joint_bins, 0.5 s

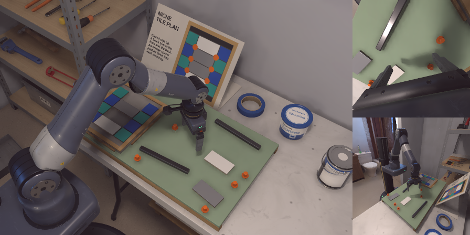R joints 20 50 77 0 53 11, 538 -176 853, 0 1 -100, 52 86 0, 110. Torso joints 491. Base. Camera -158 -632 1917, 52 39 -76, 60 -80 0

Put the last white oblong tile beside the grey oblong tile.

160 152 92 129 140 27 255 128 128 128 128
